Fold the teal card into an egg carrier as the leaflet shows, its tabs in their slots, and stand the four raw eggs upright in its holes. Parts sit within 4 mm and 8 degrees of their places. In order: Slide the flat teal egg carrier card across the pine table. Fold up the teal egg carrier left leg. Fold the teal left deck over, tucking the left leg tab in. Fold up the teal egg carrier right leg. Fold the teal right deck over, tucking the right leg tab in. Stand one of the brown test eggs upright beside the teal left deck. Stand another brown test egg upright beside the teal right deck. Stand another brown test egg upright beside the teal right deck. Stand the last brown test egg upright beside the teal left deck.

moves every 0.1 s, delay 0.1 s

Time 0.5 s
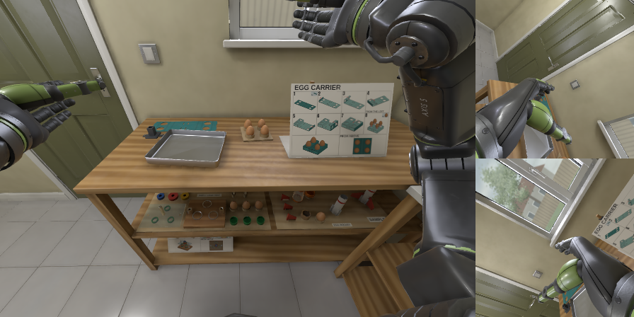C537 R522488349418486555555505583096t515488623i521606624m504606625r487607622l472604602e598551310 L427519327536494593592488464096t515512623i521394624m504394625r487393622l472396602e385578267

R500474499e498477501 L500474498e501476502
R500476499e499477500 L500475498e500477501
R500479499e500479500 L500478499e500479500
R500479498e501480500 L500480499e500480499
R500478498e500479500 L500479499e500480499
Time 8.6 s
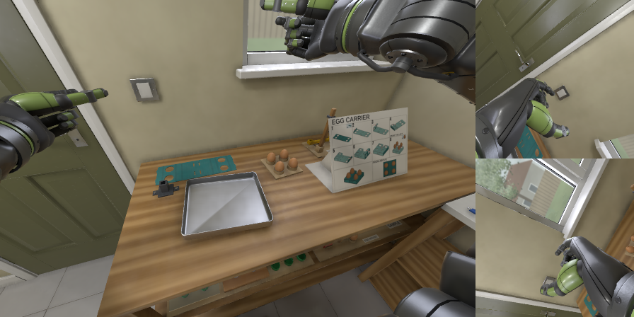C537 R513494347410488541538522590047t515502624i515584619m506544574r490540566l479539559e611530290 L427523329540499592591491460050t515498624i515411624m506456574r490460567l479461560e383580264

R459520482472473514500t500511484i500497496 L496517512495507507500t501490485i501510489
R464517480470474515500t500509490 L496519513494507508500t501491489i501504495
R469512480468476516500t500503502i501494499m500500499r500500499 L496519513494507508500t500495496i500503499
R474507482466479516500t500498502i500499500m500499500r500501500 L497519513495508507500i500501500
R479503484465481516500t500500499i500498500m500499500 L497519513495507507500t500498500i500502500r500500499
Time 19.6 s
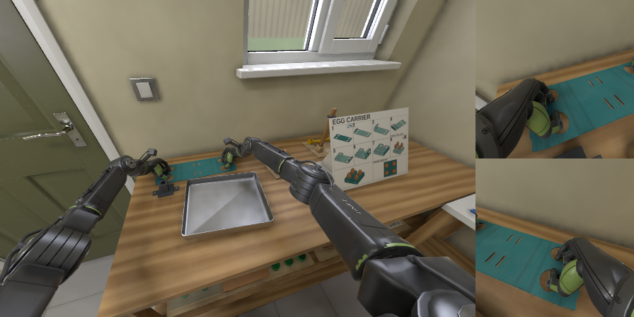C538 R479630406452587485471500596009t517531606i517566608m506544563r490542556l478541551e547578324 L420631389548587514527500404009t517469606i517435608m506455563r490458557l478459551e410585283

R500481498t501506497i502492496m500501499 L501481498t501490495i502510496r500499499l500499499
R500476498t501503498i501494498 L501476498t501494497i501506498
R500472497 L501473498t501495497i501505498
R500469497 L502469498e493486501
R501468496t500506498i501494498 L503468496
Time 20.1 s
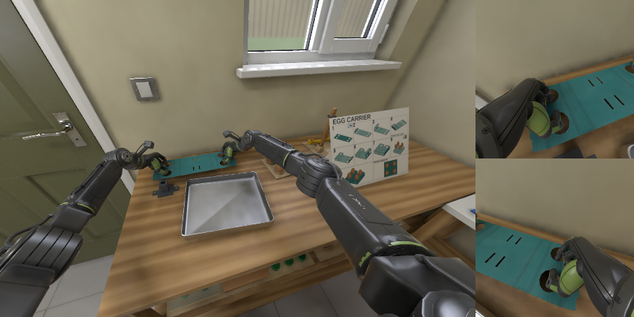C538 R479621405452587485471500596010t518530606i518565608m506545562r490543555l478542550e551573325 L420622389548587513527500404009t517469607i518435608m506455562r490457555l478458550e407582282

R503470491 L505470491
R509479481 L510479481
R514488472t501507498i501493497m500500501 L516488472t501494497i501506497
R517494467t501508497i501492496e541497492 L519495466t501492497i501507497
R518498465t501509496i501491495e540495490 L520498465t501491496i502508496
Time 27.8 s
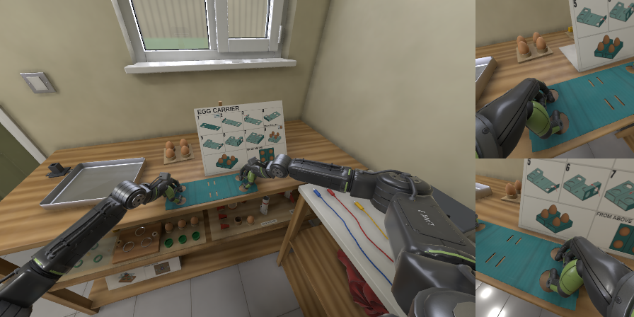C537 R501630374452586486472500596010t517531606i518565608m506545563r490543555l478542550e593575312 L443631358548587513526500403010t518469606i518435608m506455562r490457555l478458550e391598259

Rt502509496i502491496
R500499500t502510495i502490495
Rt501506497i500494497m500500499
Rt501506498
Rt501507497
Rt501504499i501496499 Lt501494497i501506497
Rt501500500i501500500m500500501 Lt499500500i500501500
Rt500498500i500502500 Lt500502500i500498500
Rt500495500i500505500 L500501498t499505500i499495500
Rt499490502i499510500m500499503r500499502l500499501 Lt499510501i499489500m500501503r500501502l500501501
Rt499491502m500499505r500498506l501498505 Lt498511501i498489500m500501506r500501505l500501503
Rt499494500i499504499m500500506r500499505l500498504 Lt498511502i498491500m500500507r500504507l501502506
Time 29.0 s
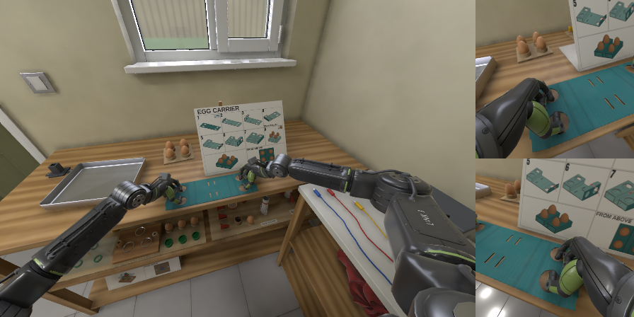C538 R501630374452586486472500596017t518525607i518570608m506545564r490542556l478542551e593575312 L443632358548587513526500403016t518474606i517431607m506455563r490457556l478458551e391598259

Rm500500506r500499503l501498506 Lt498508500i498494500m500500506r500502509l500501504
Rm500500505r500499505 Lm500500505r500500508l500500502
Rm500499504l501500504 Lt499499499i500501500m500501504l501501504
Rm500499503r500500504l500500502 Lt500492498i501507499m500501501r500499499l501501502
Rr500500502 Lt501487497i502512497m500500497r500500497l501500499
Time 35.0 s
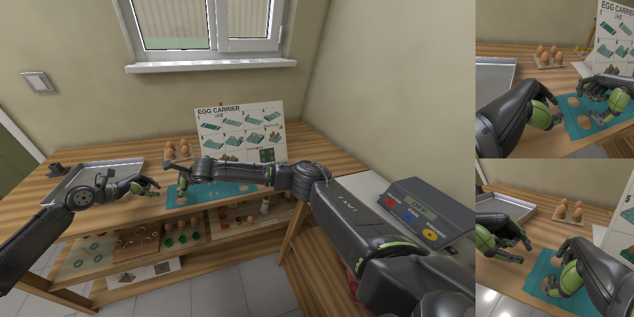C538 R440621357452587486473500596024t517520607i517574607m506543574r490541566l478539559e546576324 L422619354569571517524500403009t515470624i515436625m506456574r490460566l479461560e381593247

R501517501 L501499499
R501514500t500504500i500495500
R501512499
R501511499i500495500
R501506499t500503500i500495500
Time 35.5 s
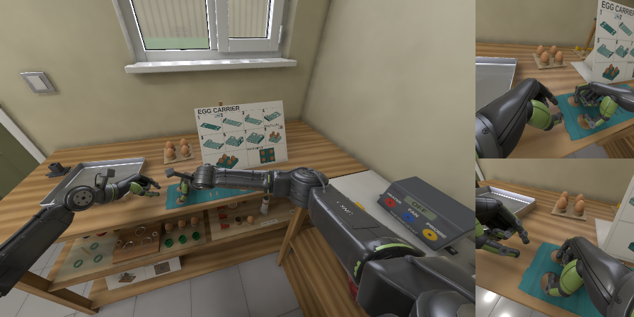C538 R440629357451586487474500596020t517522607i517570608m506543574r490541566l478539559e545581323 L422619354569571517524500403009t515470624i515436625m506456574r490460566l479461560e381593246

Ri500495500
Rt501502500i501495500
Rt501503500i501495500
Rt501504500i501495500
Rt500504500i499500500
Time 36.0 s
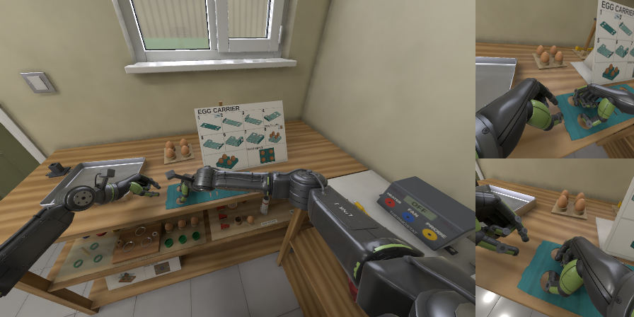C537 R439630358451586487474499596013t517526607i518564608m506543574r490540566l478539559e545582323 L422619354569571517524500403009t515470624i515436625m506456574r490460566l479461560e381593247

Rt500504500i500501500
Rt500499499i500498499
Rt500503497i501493497m500500499r500500499l501500499
Rt501508496i502489495m500500497r500500497l501501497
R501500499t501512495i503487493r500500497
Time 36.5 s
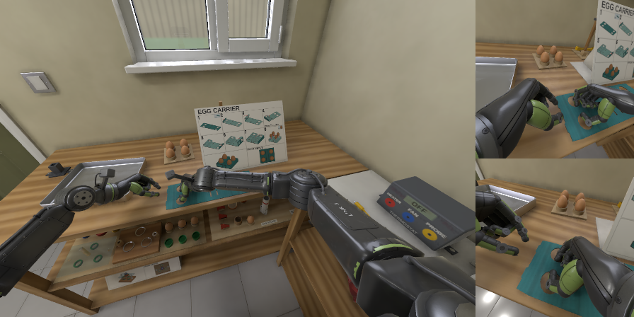C537 R439630358452587487474499596010t518529606i518563608m506543574r490540565l479539559e545582323 L422619354569571517524500403009t515470624i515436625m506456574r490460566l479461560e381593247

R501495499m500500497r500500497l501500497 L501499499
R501489499t500513494i502486493m500500497r500500497l500500498 L501500499500501500500
R501486499t499509496i500490495m500500497r500500497l500500498
R502486499500500500500t499507497i500492497m500500497r500500497l500501498 L502499498
R502491500t500506497i501493497m500500497r500501497l500501498 L502499498
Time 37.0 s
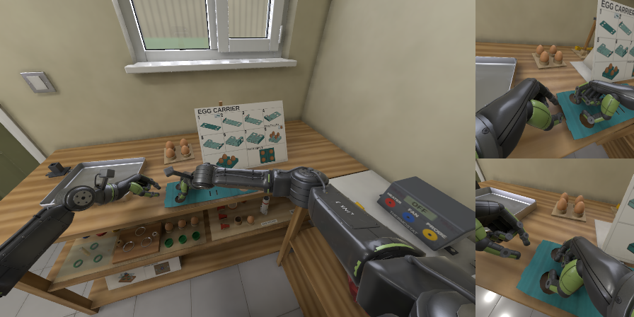C538 R440626357452586487474500596009t518529607i518563608m506543569r490540560l479540554e546581323 L422619353569571517524500403009t515470624i515436625m506456574r490460566l479461560e381593247

Rm500500497l500501498e500496501
Rm500500497r500501498l500501498 L501499500
Rm500500497r500501498
R501498499
Rm500501499r499501499
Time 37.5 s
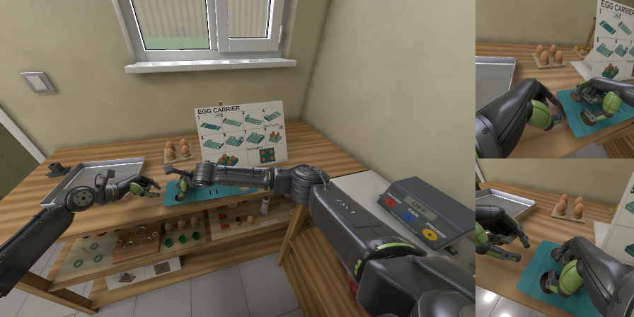C538 R440625358452587487474500596009t518529607i518563609m506544564r490542557l478541551e546579324 L422619353569571517524500403009t515470624i515436625m506456574r490460566l479461560e381594246

L502503499
L505512499
L508517500
L512516502
R501502500 L515512503
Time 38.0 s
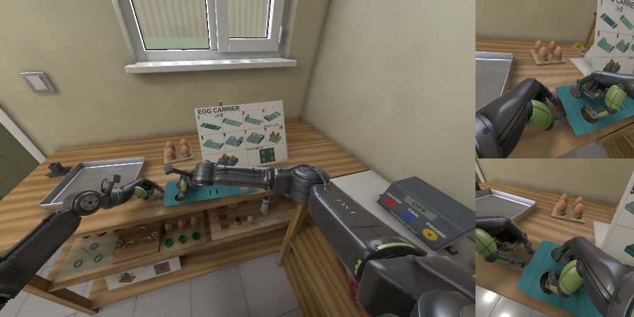C538 R440625357452587487474500596010t518529607i518563609m506544563r490542556l478541551e546579324 L425625354569571517523500403009t515470624i515436625m506456574r490460566l479461560e382596246

R501508499 L517506503
R501512499 L513500502
R500513498i501492496r500501499 L509499501499500501500
R499510497t501508496i502491496 L506497500i500499500
R499508497t501509496i502490496 L506494500t501501501
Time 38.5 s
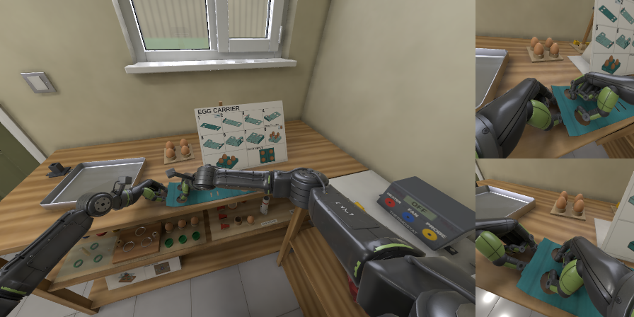C537 R440629358451586487474499597010t518529607i518563608m506544563r490543556l478541551e546581323 L429627355568571517524500403009t514470624i515436625m506456574r490460566l479461560e384598249

Rt501510495i502488495 L507491501t501502501
Rt501511495i502487495 L508490501
Rt500513494i502486494 L509491501t502501500
L510492502
Rm500501499 L510493502501500499500t503501500
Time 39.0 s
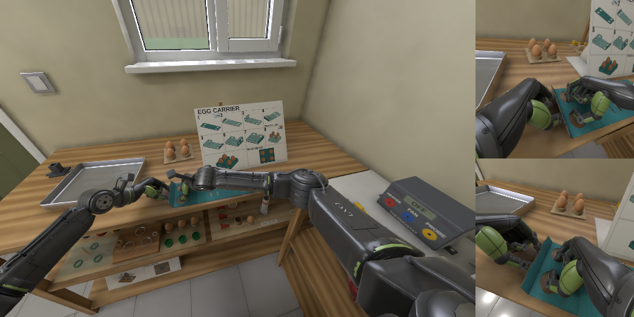C537 R440630358451586487474499597010t518529607i518563608m506544563r490543556l478541551e545582323 L431625355568572516524499403010t514471624i515435625m506456574r490460566l479461560e384597250

hold
R499505497 L502497500i500501500
L494499498t503501501
R499504497t500507497i501493497 L487503496t504501501
R499500497t500500499i500499500 L484506495
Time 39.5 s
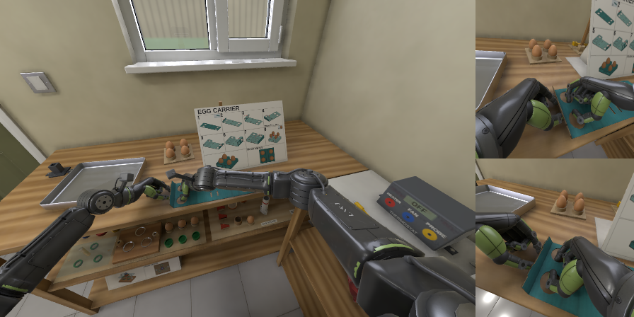C537 R440630358451586487474500597010t518529607i518563608m506545562r490543556l478541551e545582323 L430625355568571517524500403011t514472625i515436626m506456574r490460566l479461560e384597249

R500494498t500498500i500502500 L488505496t503500500
R502486499t500495500i500504500 L495502498t500499500
R510482501t499493501i499508500m500499503r500499502l500499502e509489504 Lt498499499
R521485504t499496500i499506500m500498507r501497503l500499504e519489504
R525490505m500498507r500499505l500499503e522493502
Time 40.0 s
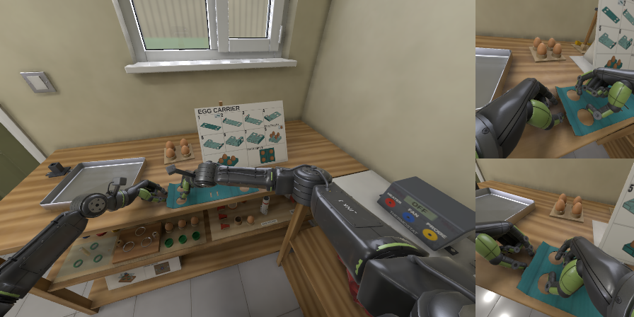C537 R443625358452587487474500597019t517523607i517569608m506545564r490542557l478541552e547579324 L426627354569571517524500403010t516471625i515436626m506456574r490460566l479461560e384597247

R523492504m500499507r500499503l501499505e519495501 Lt499500500
R515494503m500500505r500500502l501499504
Rr500500502l501499504
R502499499m500501502r500500502
Rm500500501r500500502
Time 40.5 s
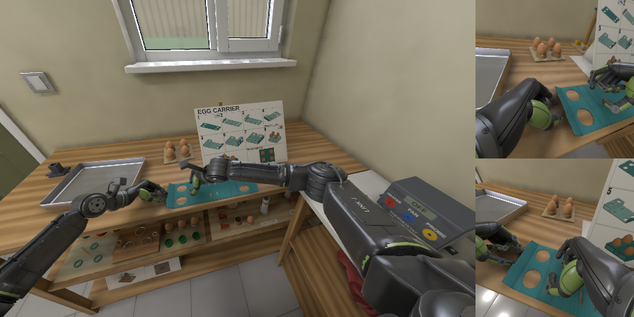C538 R450623360452587487474500596019t517523607i517571608m506543573r490541562l479539559e556577324 L426627354569571517524500403010t515471624i515436626m506456574r490460566l479461560e383598247

R501499499500501500500m500500501r500500502
Rr500500502
Rr500500502
Rt501500501i500501502
Rt501495508i498508510 Lt499500500
Rt502483516i498521516
Rt499472516i499527513
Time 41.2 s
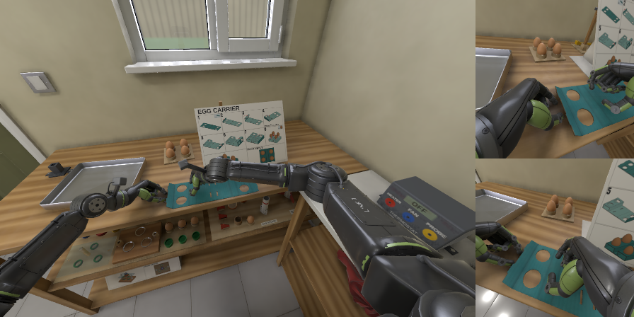C538 R450623360452587487475500597022t517522609i516574612m506543574r490541565l479539559e556577324 L426627354568571517524500403010t515471624i515436626m506456574r490460566l479461560e383597247

Rt500472508i501521505
Rt498482500
Rt498492498i500506499
hold
hold
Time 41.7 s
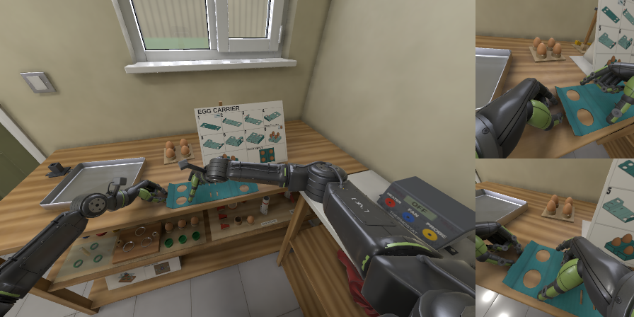C538 R450623360452587487475500597069t516489623i515603624m506543574r490541565l479539559e556577324 L426627354568571517524500403010t515471624i515436626m506456574r490460566l479461560e383597247

hold
R502505500
R503510500 L502499499
R503513500 L508499501500501500500t499500500
R502511500 L514497503
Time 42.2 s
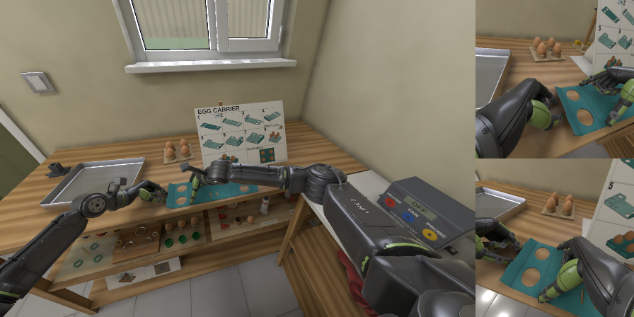C537 R451626360452587487475500597072t515488623i515606624m506543574r490541565l479539559e556578324 L427627354569571517524500403009t515471624i515436626m506456574r490460566l479461560e383597247

R502507499 L514491503501501500500
R502506499 L511484502
R501506499t498501500 L510482502
Rt497501500 L512481502t501500500e499492507
L514482502
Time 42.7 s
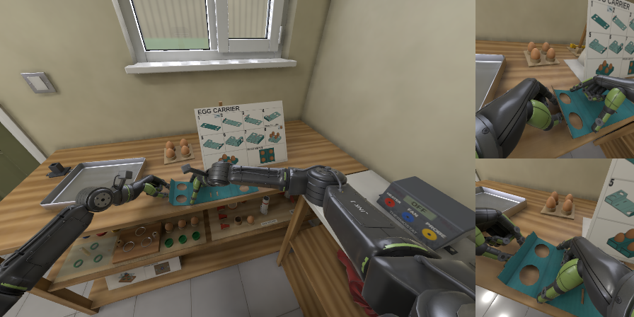C537 R451627361451586488474499597073t517487623i516606624m506543574r490541565l479539559e556580324 L432621356569571517523500403009t514471624i515436625m506456574r490460566l479461560e384597250

L515485503
Rt497502501 L516487503
Rt496503501 L516490503i500499500
Ri498499500 L511494501
hold
